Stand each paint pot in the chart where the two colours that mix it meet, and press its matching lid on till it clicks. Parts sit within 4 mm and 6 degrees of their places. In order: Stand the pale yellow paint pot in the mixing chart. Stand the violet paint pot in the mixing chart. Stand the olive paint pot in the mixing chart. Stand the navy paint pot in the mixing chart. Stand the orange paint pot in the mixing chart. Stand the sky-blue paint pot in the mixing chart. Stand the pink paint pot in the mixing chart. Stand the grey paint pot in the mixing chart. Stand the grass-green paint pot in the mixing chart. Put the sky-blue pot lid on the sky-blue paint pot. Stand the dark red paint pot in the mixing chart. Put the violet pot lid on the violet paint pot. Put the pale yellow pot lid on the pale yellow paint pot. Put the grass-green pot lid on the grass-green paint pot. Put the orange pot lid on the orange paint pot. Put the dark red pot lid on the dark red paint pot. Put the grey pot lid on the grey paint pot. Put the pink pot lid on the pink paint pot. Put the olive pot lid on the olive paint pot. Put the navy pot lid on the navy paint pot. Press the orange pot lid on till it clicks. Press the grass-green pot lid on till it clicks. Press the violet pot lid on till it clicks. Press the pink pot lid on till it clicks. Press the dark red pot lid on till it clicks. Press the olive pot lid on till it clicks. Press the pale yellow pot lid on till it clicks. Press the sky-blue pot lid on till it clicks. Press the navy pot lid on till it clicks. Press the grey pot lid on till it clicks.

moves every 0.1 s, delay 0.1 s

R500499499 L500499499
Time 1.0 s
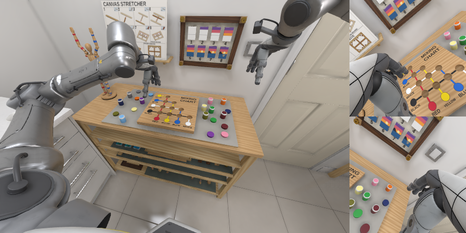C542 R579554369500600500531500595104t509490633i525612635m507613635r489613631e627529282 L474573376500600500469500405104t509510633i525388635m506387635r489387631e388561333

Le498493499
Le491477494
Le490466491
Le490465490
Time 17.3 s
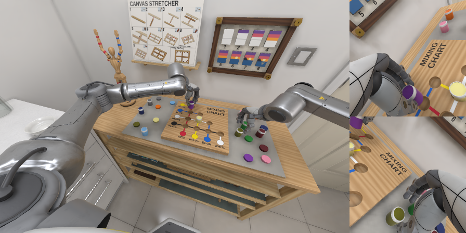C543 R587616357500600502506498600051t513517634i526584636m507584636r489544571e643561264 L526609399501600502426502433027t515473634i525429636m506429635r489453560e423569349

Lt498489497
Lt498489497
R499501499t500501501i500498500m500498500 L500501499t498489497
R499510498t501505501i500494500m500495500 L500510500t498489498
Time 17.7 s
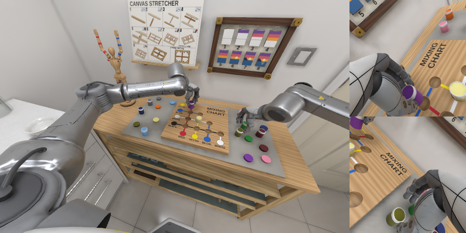C543 R587616357500600502506498600051t513517634i526584636m507584636r489544571e643561264 L526609399501600502426502433027t515473634i525429636m506429635r489453560e423569349

R499520498t501505500m500495500 L499520501t498489498
R500521499t501506500i500494500m500495500 L499523501t498489498
R500516499t501505500i500494500m500495500 L500520500t498489497
R499509499t501504500i500494500m500495500 L499516498t498489497
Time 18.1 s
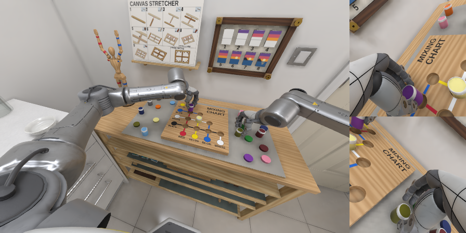C543 R587623356500600502506498600040t514523634i526578636m507579636r489544571e643564264 L526616399501600502426502433028t515473634i525429636m506429635r489453560e423573349

Rt501505500i500494500m500494500 L499512498t498489497
R499499499t501505500i500494500m500495500 L499509499t498489498m501504499
Rt500500499i500499500m500494500 L500506500t498489497
Rt500504499i500497499m500499499 Lt498488497
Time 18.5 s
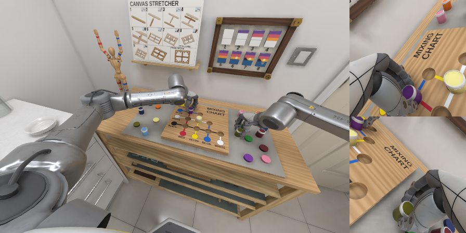C542 R587625356500600502506498600029t515527635i526572636m507572636r489544571e643566264 L526622399501600502426502433027t515473634i525430636m507429635r489453560e423576348

Rt501509498i499496498m500498498r500500498 Lt498488497
Rt501513497i499494498m500497498r500500497 Lt498488497
Rt501512498r500500497 L499500499t498488497
Rt501511498m500496499r500500497 Lt498488497
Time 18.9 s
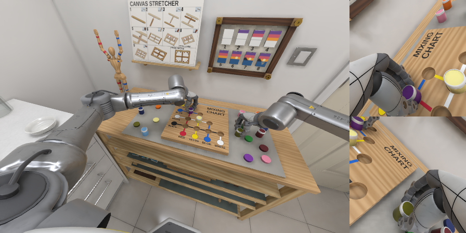C542 R587625356500600502506498600028t515528634i526571635m507572635r489544570e643566264 L526623399501600502426502433027t515473634i525430636m507429635r489453560e423577348

Rt501511498m500495499r500500497 Lt498489497
R500497499t501511498r500500497 Lt498491499i500504499m500503499
R500489499t501512497r500500497 Lt499497500i500501500m500501500
R499478499500499500500t501512497m500495498r500501497 L500499499500499500500t500500499i500499500m500499500
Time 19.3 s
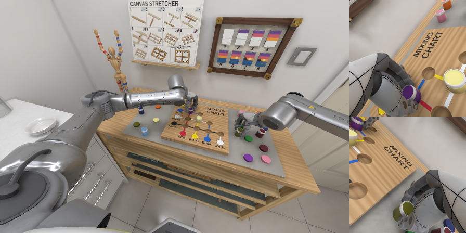C543 R587625356500600502506498600028t515528634i526571635m507572635r489544566e643565264 L526623399502600502426502433028t515473634i526430636m507429635r489453560e423577348

R498466499500496500500t501512497i499493499r500501497 Lt500500499
R495459500500493500500t501512497r500501497 Lt500501500i500499500m500499500
R481460502500492500500t501512497r500501498 Li500499500m500499500
R465467503500491500500t501512497i499493498 L499497499t500503500i500497500m500497500
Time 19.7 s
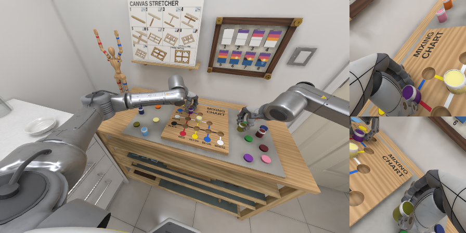C543 R586613356500600503500497600027t515528634i526571636m507572635r489545562e643559264 L526623399501600502426502433031t514475634i526428636m507428636r489453560e423577348

R452480505500491500500t501512497r500501499 L499489499t499506500i500492500m500492500r500501503
R447491505500491500500t501512497 L498479500500499500500t499509500i500489500m500489500r500501506
R444497505500491500500t501512497 L493470500500497500500t499506500r500501506e497482503
R444499505500491501500t501512497 L485468499500495500500t500502500r500501506e490480501
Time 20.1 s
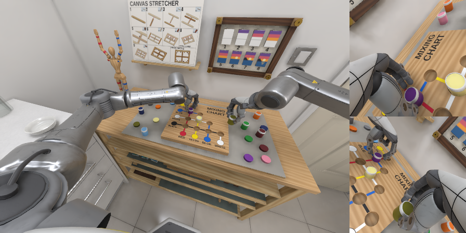C543 R568604359500600502487498599027t515528634i526571636m507572635r489546560e637556274 L526618399502600502427502432045t513481634i526420636m507420636r489454563e423575348

R445499505500491501500t501512497 L469474500500494500500r500502505
R445499505500491500500t501512497 L455486501499493500500t500499500
R449502505500491500500t501512497 L447495503499493500500r500501502
R456506504501491500500t501512497 L446498503500493500500
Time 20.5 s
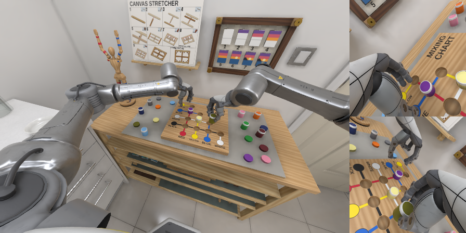C543 R545604361499600502474498597027t515528634i526571636m507571635r489546560e625557289 L514608400502600502433502426051t513483634i526416636m507416636r489456570e413568346

R469512502501492500500t501512497 L447499502500494500500
R483514500500494501500t501512497 L449499502500494500500
R494510499500497501500t501512497 L449499502500493501500e466489480
Rt501512497 L449499502500493501500
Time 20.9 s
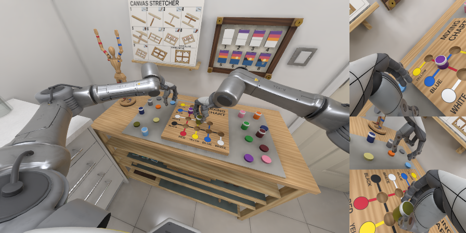C543 R531608363500600502463498593027t515528634i526571636m507571635r489546560e617561296 L492608401502600502440503420051t513483634i526416636m507416636r489457571e397566338

Rt501512497 L448499502500493500500
Rt501512497 L448499502500494500500
Rt501512497 L448499502499494500500
Rt501512497 L449500502499493501500
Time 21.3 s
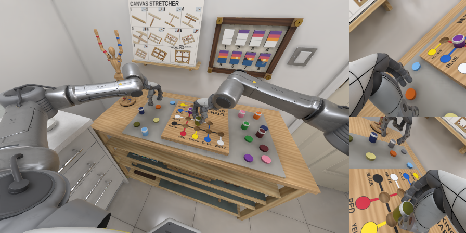C543 R531609363499600502463498593027t515528634i526571636m507571635r489546560e617561296 L469608403502600503448503414051t513483634i526416636m507416636r489457571e382561328

L453504502500493501500
L461510501500493500500
L474515500500494500500
L487517499500496501500
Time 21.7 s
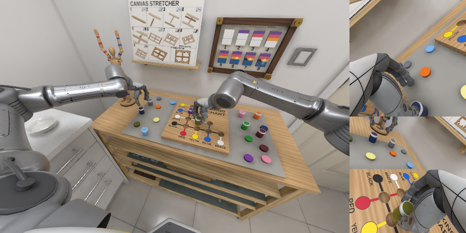C542 R531609363499600502463498593027t515528634i526571636m507571635r489546560e617562296 L449611405502600502457502410051t513483634i526416636m507416636r489457571e373557319

L496511499
L500504499500499500500
hold
hold
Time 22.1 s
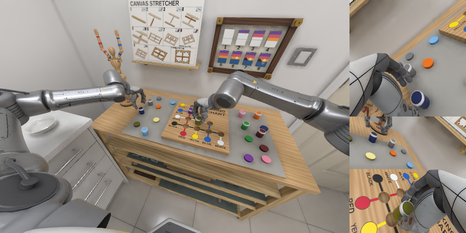C543 R531609363499600502463498593027t515528634i526571636m507571635r489546560e617562296 L446616405501600502461502408051t513483634i526416636m507416636r489457571e372558317

hold
R500499499
hold
R501499498
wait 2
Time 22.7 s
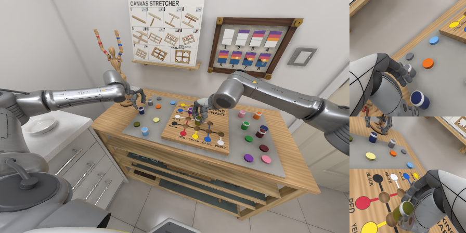C543 R531609363499600502463498593027t515528634i526571636m507571635r489546560e617562296 L446616405501600502461502408051t513483634i526416636m507416636r489457571e372559317

R501499499
hold
R501505499 L500505499t501497500i500505499m499504499
R500516499 L501515498t501495500i500507499m499506499
R500522499 L501521498i500506500m500505500e503511503
R501522500 L500520499t501496500i500504500m500504500e503510503
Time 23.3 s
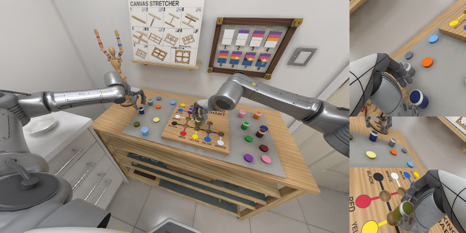C542 R531612363499600502463498593027t515528634i526571636m507571635r489546560e617563296 L446619405501600502461502408044t514480634i526421635m507419635r489457571e372560318

R501518499 L500513499t501497500i500504500m500504500e502506502
R501514498 L501505498t501497500i500505500m500505500e502505502
R500509498 Lt501497500i500505500m500504500
R500506499 Lt501497500i500505500m500504500
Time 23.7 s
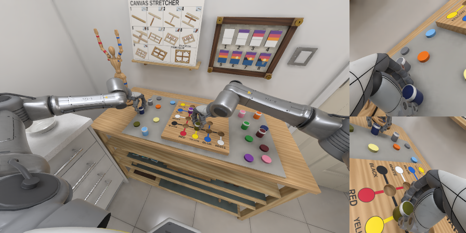C543 R531620363499600502463498593027t515528634i526571636m507571635r489546560e617568295 L446625405501600502461502408034t514476634i526426635m507425635r489457571e372562318

R500504499 Lt501496500i500505500m500505500
Lt500501500i499500500
Lm500502500
Lt500495499i499504499
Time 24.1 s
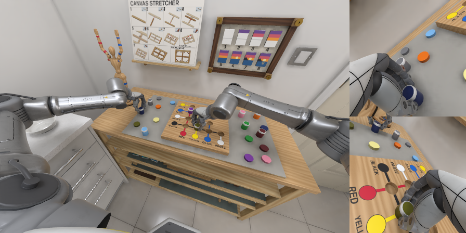C543 R531623364499600502463498593027t515528634i526570636m507571635r489546560e617569295 L446625405501600502461502408029t514475634i526430636m507430635r489457571e372562318

Lt501489498i500506499m500502499r500500497
Lt501490499
Lt501491499m500503499r500500497
Rt501506499i499497499m500498499 L501494499t501491499i499506499r500500497
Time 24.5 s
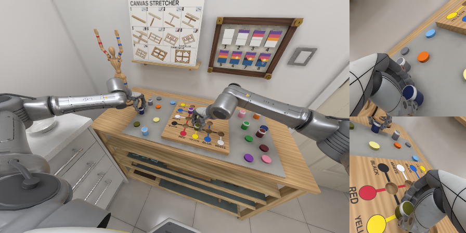C542 R531623364499600502463498593027t515528634i526570636m507571635r489546560e617569295 L446625405501600502461502408028t515474634i526430636m507430635r489457568e372562318

R501499499500501500500t500499500i500499500m500499500 L501484499t501491498r500500497
Ri500501500m500501500 L501472499501501500500t501491498i499506498r500500497
L501462498501503500500t501491498r500499497
Rt500500499i500501500m500501500 L509459495500505500500t501490498m500504498r500499497
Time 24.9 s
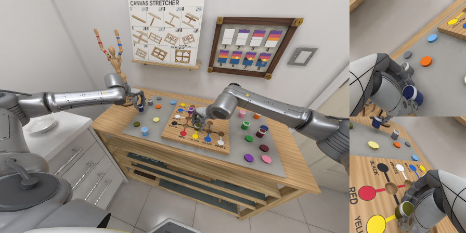C543 R531623364499600502464498593030t514526634i526572636m507572635r489546560e617569295 L446617404501600502460503409028t515474634i526430636m507430635r489456565e372559317

R501498498t500499500i500501500m500502500 L523461489500505501500t501489498i499506498r500499497
R501493499t499495500i500505500m500505500r500500501 L536471483500505501500t501489498r500499498
R500484499t499492500i500510500m500509500r500498505 L545484479500505500500t501489498
R503475500500502500500t499492500i500511500m500509500r500499506 L548494478499505500500t501488497i499507498r500498499
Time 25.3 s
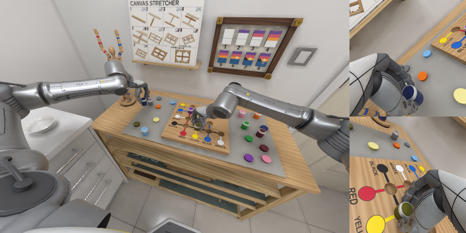C543 R531621364499600502464498593037t514523634i526575636m507576635r489546561e617568295 L457603400501600503453503412027t515474634i526430635m507430635r489455561e373554319

R510468501500505500500t499496500r500499506 L548498478499505500500t501488497e521510522
R522470505500507500500r500499506 L549498477500505500500t501488498e523511522
R537481509500508500500i499500500e515493488 L550498476500506499500t501489498e525512523
R548492512500508500500r500499503 L550500477500506499500e528513523
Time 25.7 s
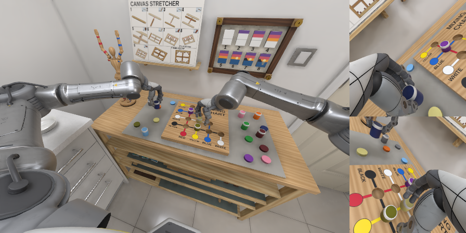C543 R538610365499600502471498596051t513517634i526585636m507584635r489544569e619562295 L477603390501600502447502415027t515473634i526430635m507430635r489453560e381558327

R551497514500508500500 L550499478500505500500
R551498514500507500500 L550499477500505500500
R551499513500507500500 L549499477500505500500
R551499513501508500500 L548499477500505500500
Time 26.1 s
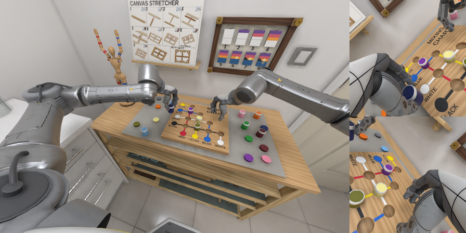C543 R559608371499600501482498598051t513517634i525584636m507584635r489543571e627561287 L498603381501600502440502420027t515473634i526430635m507430635r489453560e393563337

R551499514501508500500 L548499476500505500500
R551499514500508499500 L549498477500506499500
R550499514500508499500 L549499477500505499500e545505517
R550499514501508500500 L548499478500505500500
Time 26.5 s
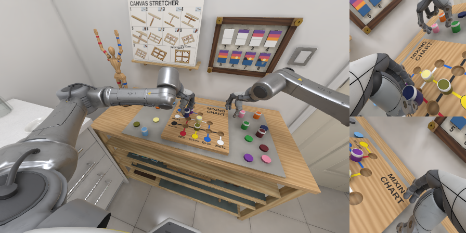C543 R580608377500600501493498600051t513517634i525584636m507584635r489543571e632560281 L518603371502600502434502425027t515473634i526430635m507430635r489453560e410567345

R550499513501508500500 L548499477500505500500
R550499513500508500500 L546500478500505499500
R550499514500507499500 L542504480500505499500
R550499514501507499500 L532508485500505499500
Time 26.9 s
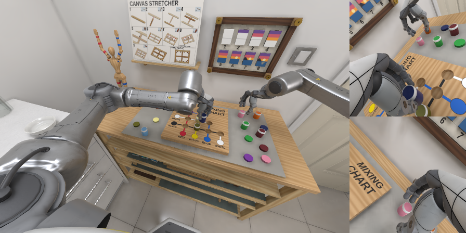C542 R602608384499600501504499600051t513517634i525584636m507584635r489543571e635560277 L538603362502600501429502430027t515473634i526430635m507430635r489453560e429569350

R549499514501508499500 L520514489500504500500
R546502513501508499500 L509513494500503500500
R540507512501508499500 L502507497
R530513508500507499500
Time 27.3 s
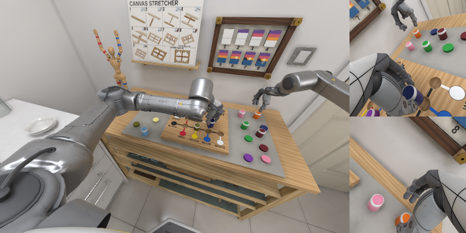C543 R623609389500600502515498599051t513517634i525584636m507584635r489543571e634560278 L546609358501600501425502433027t515473634i526430635m507430635r489453560e438573351

R517517505500506499500
R507515502501504499500
hold
R498500499 Lt502488497i498507498
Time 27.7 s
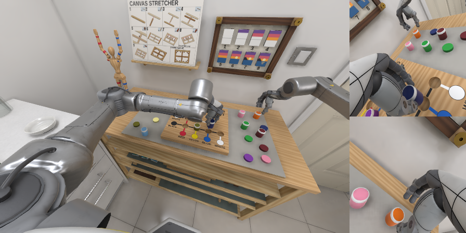C543 R630616391500600502523498597051t513517634i525584636m507584635r489543571e633563279 L546609358501600501425502433027t515473634i526430635m507430635r489453560e438574351

hold
hold
hold
hold
R497498499 L498499500
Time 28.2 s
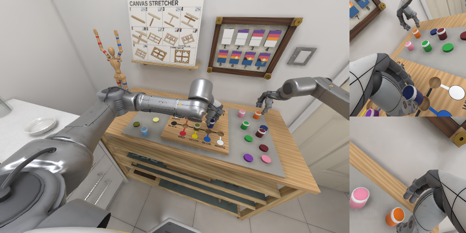C543 R630616391501600502523498597051t513517634i525584636m507584635r489543571e633563279 L546609358501600501425502433027t515473634i525430635m507430635r489453560e438574351

hold
hold
hold
R499510498t501503500i500496500m500497500 L499510500
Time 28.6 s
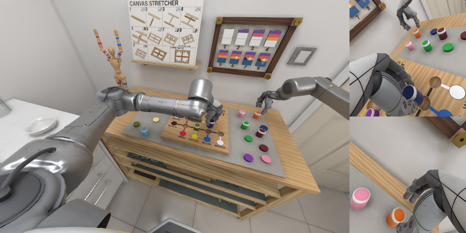C543 R629616391501600502523498597051t513517634i525584636m507584635r489543571e633563279 L546609359501600501425502433027t515473634i525430635m507430635r489453560e438574351

R498520498t501505500i500494500m500495500 L499521501
R498523498i500494500m500495500 L499524501e498514497
R499516499t501504500i500494500m500495500 L499521500e499512497
R499508498t501503500i500494500m500495500 L499516499e499511497
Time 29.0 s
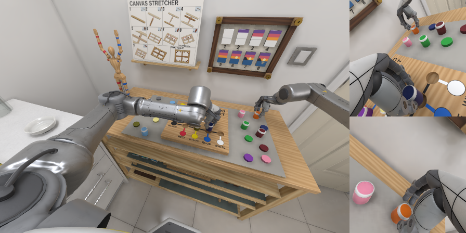C543 R629623391501600502523498597041t514521634i525578636m507579635r489543571e633566279 L546617359501600501425502433027t515473634i525430635m507430635r489453560e437577350

R499501498t501503500i500494499m500495500 L499512498e500510497
Rt501503500i500494499m500495500 L498509499e500507498
Rt501503500i500495500m500495500 L499506500e500504499
Rt500500501i500501500m500495500
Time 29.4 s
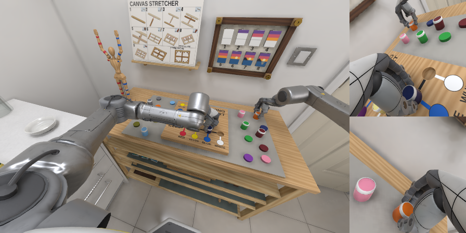C543 R629625391501600502523498597031t514525634i525571635m507572635r489543571e633568279 L546622359501600501425502433027t515474634i525430635m507430635r489453560e437581349

Rt500499500m500495500
R499499499t500503499i500498499m500499499
Rt501509498i500495499m500498498r500501498
Rt501509499m500499499r500500497
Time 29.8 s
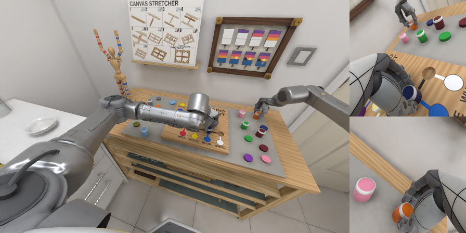C543 R629625391501600502523498597030t514524634i525570635m507570635r489543571e633568279 L546622359501600501425502433027t515474634i525430635m507430635r489453560e437582349

Rt500506499i500497500r500500497
R498497499t500507499i499496500m499497499r500500497 Lt502491498i499505499m500502500
R499489499t500507499m499496499r500500497 L499500499501499500500t501497500i500502500m500501500
R499478499t501508499i499495499m500495499r500500497 L499499499t500501500i500500499m500500499
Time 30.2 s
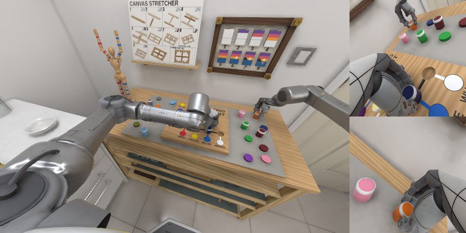C543 R629625391501600502523498597029t514526634i526569636m507571635r489544567e633568279 L546622359501600501426502433028t515474634i525430636m507430635r489453560e437582349

R498465499500498500500t501508499r500501497 L499499499500499500500i500499500m500500499
R494459500500496500500 Lt500501500m500499500
R481459503500494500500t501509498r500501497 Li500499500m500498500
R466466507500494500500 L499497500t500503500i500497500m500496500
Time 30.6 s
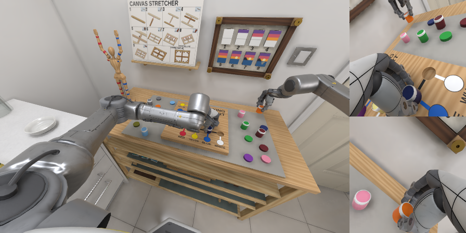C543 R628611391500600503519497598028t514525634i525569636m507570636r489545563e633562279 L546622359501600501426502432031t514476634i525428636m507429635r489453560e437582349

R454479510500494500500 L498488500t499506500i500492500m500492500r500501503
R447491511500495500500t501509498r500501499 L497478500t499508500i500489500m500489501r500501506
R446497511500495500500 L491470499t499505500i500491500r500501506
R445498511500494500500e477505523 L482467498500499500500t500502500r500501505
